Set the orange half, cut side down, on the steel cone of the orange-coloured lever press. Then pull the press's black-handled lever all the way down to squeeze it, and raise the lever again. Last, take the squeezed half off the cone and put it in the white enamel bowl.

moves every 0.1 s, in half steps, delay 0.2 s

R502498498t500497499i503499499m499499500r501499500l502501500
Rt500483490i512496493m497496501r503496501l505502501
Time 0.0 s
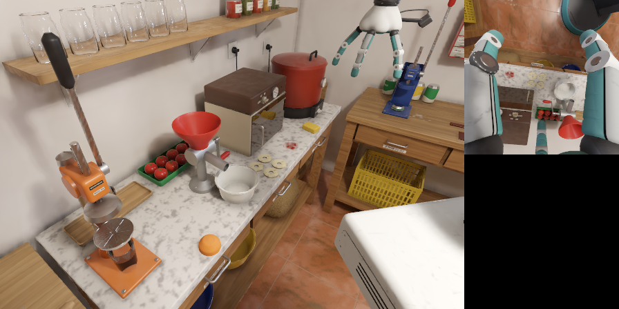C536 R598557437500600500401500484158t500410647i585472647m553573647r447573647l415472647e599470338

Rt500478487i514496493m493491504r510487505l511504504
Rt500479485i513496492m493490503r510487504l512504503
Rt500485488i512496492m494491503r510486504l510503503
Ri509497493m496495501r510486503l507502501
Ri510497492m497495500r510486502l505502500
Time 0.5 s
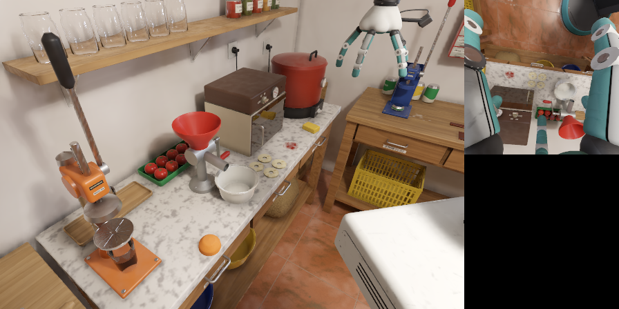C536 R598557437500600500401500484158t500386631i601467638m546563650r457559651l427476650e599471338

Ri508497493m497496500r510486501l504501500
Rm497496499r510486500l504501499
Rm497496499r510486499l505501499
Ri501500499m497496499r510486498l505502499
Rm497495499r509487497l505502499
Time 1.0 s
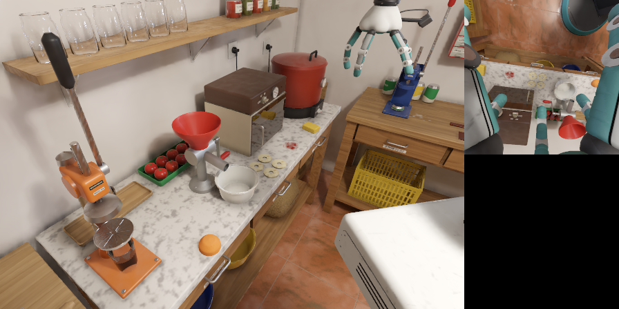C536 R598557437500600500401500484141t500382627i611464630m541556650r472539653l434479650e599471338

Rm496495499r509487496l506502499
Rm496495499r509487496l506502499
Rm496495499r509488495l506502499
R503498496m497496499r509488494l505502499
R503498494m497496498r509488493l505501498
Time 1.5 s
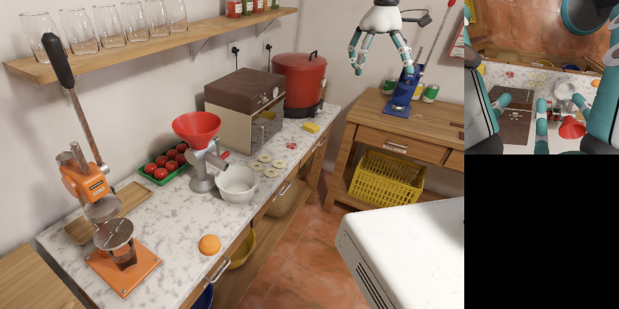C536 R598557437500600500401500484122t500382627i612464629m536549648r484522648l442481648e599471338

R503496494r508489493
Rr508489492
Rr508489491
Rr507490491
R499504496502498498500r507490490
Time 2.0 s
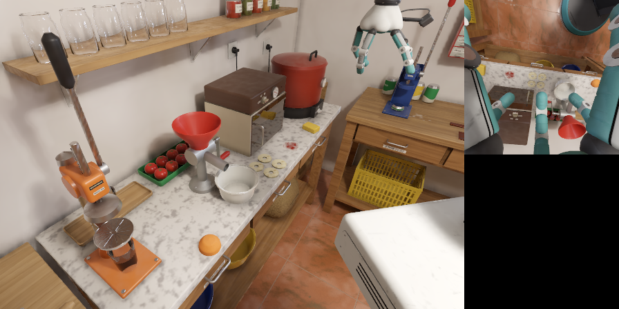C536 R598557436500600500401500484103t500382627i612464629m532545646r497504637l448483646e599470337

R483518483507488495500r507491489
R465534469510480490500r506491489
R453544459513474486500r506492488
R447550456515470486500r505493488
R447552456517470485500r505493488
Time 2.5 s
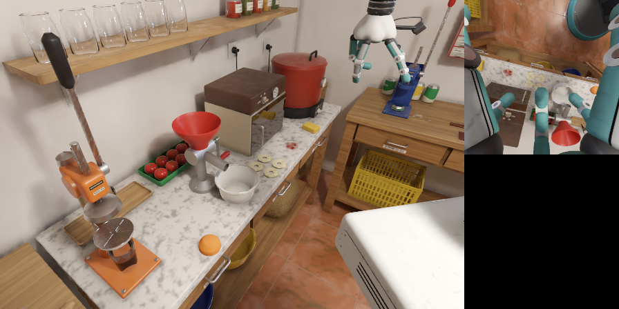C536 R591564431507600507405508471108t500382627i612464629m532545646r507490621l448483646e596468331

R449552456517470485500r504494488
R447550456517470487500r503496489
R449552456517470487500r502498492
R449552456515468485500r501499493
R449552456515468485500r500500494
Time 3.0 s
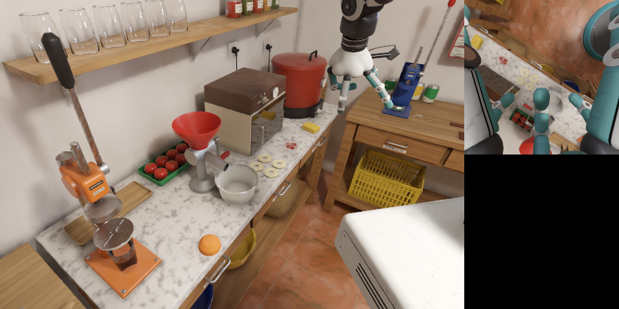C536 R577578421516595526419527448114t500382627i612464629m532545646r513482605l448483646e593465322

R449552456517470487500r500500495
R451552456517470487500r500500495
R451552456515470486500r500501495
R449554456515470485500r499501495
R449554456517470485500
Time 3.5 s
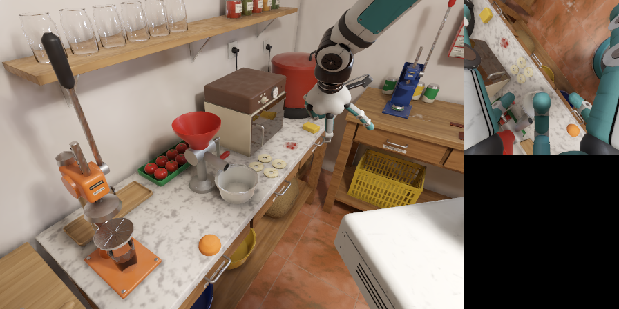C536 R562593410519588544442546433114t500382627i612464629m532545646r513483597l448483646e587465321

R451552456517470487500
R451552458517468487500
R451554458517468487500
R449554456515468486500
R449552458515470486500
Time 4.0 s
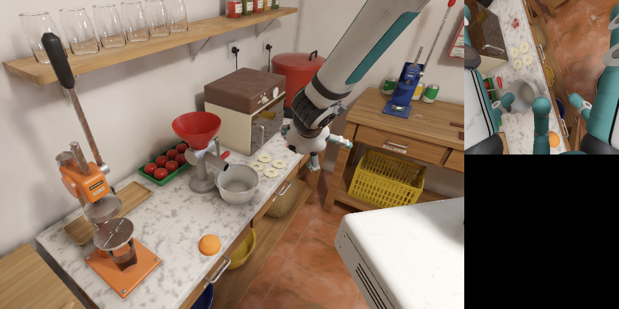C536 R548608399516577562471564429113t500382627i612464629m532545646r512483593l448483646e573470326

R451552458517470487500
R451552458517468487500
R451552456515468486500
R451552456515470486500
R451554458517470485500
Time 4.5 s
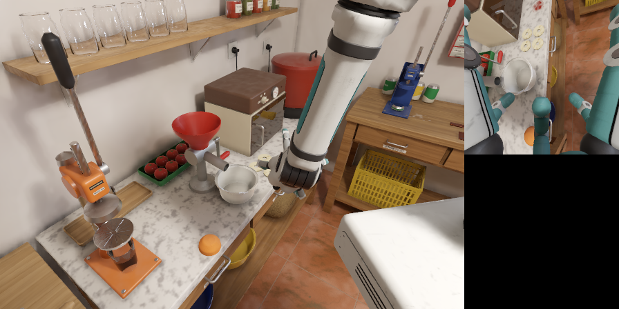C536 R533622388505565576501576435113t500382627i612464629m532545646r512483593l448483646e551482328

R451554458517468485500
R453554459515468486500
R453552459515468486500
R453552459517470487500
R451554458517470485500
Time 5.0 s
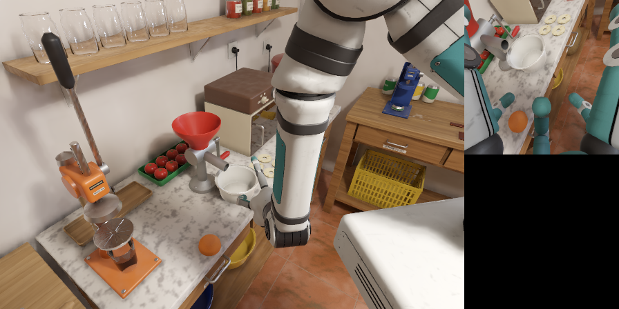C536 R518637377490553584529582451113t500382627i612464629m532545646r512483593l448483646e529502323

R451554458515468485500
R453552459515468486500
R452552461515468486500
R452552461515468485500
R450552460515470485500
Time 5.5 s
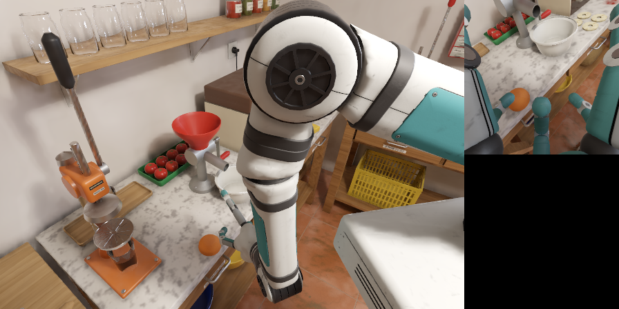C536 R504652366472543586552582476113t500382627i612464629m532545646r512483593l448483646e516523313

R452552461515470486500
R458548464514472488500
R467538471510476490500
R481520484505486495500
hold
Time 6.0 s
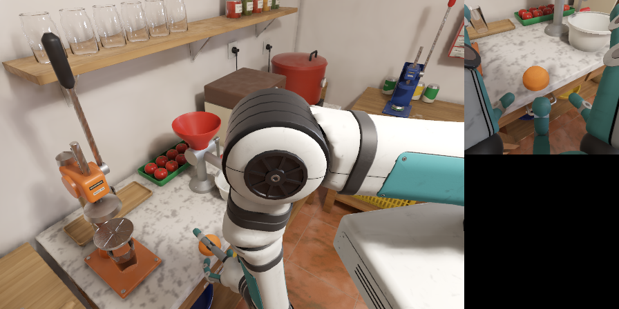C536 R491665356456536582565576502113t500382627i612464629m532545646r512483593l448483646e511541305

hold
hold
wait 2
R502498502
hold
hold
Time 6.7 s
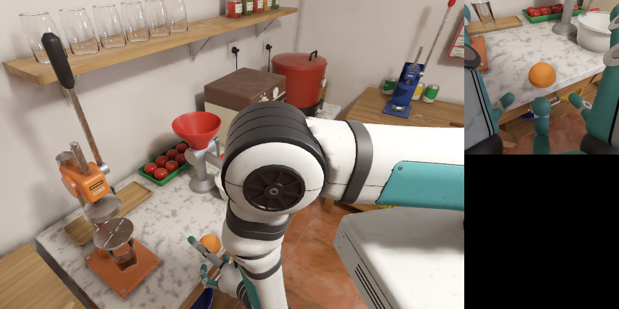C536 R490666355454536581566575504113t500382627i612464629m532545646r512483593l448483646e511541305

R501500504
R492512519
R483524537
R476534550
R474534554
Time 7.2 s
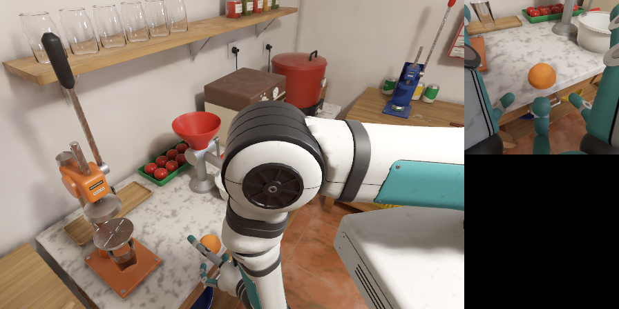C536 R488667358454536581566575504113t500382627i612464629m532545646r512483593l448483646e512544310

R477526547
R484514534
R487506526
R488502522
R493500513
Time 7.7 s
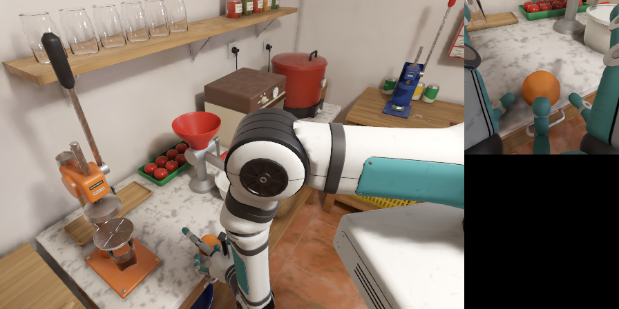C536 R482675371454536581566575504113t500382627i612464629m532545646r512483593l448483646e513550320

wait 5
R502498498
hold
hold
Rm495493502l508503502
Rm496495503l506502503
Rm496494503l506502503
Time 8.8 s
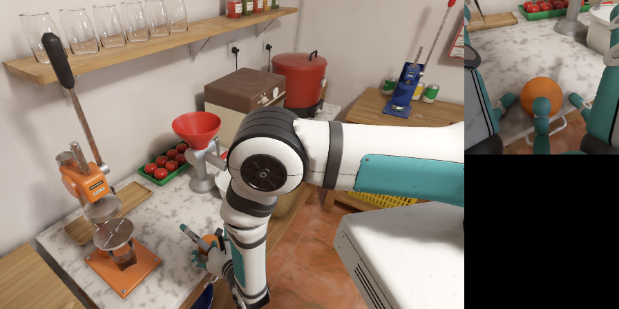C536 R480675373454536581566575504113t500382627i612464629m532545646r512483593l448483646e513551321

Rm495493501l509503501
Rm493491500l511504500
Rm493490499l511504499
Rm493490499l511504499
Rm492490498l512505498
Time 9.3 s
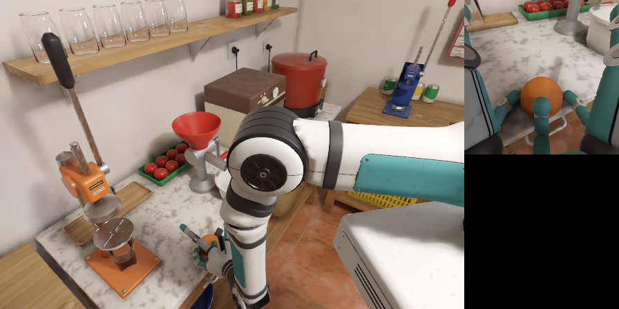C536 R480675373454536581566575504106t500382627i612464629m526535649r512483593l459486649e513551321

hold
hold
R503478496
R502456490
R493444482500498500500
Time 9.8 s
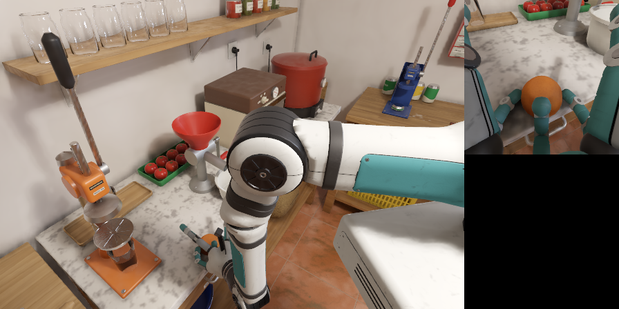C536 R480675373454536581566575504104t500382627i612464629m525533650r512483593l461486650e513551321

R480442474500496500500
R463440460502492500500
R448442450502488500500
R443442447500488500500
R441442446500488502500
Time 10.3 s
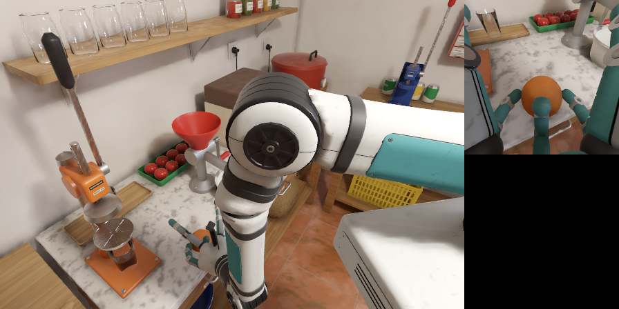C536 R472659364449536578565575508104t500382627i612464629m525533650r512483593l461486650e513535313

R441442444502488502500
R441442444502488500500
R441442446500488500500
R443442447500488500500
R445444447500488502500
